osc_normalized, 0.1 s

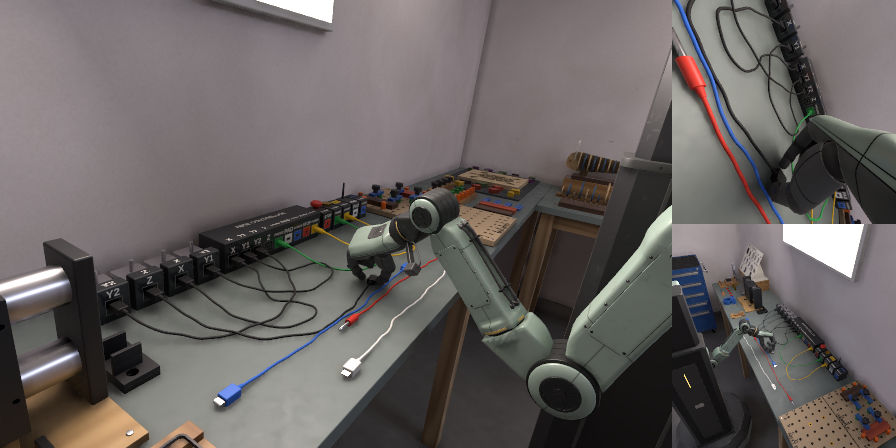R 6 -522 19, -49 -11 -87, 22 -98 1, 12, tips 20 34 148, 20 78 150, 8 52 89, -13 48 79. Base. Camera 753 -140 425, -79 -52 -33, -57 81 9

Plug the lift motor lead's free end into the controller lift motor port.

[0.000, 0.000, 0.000, 0.000, 0.000, 0.000, 0.83, 0.000, 0.000, 0.000, 0.004, -0.020, 0.000, 0.000, 0.000, 0.000, 0.000, 0.000, 0.000, 0.000, 0.000, 0.000]
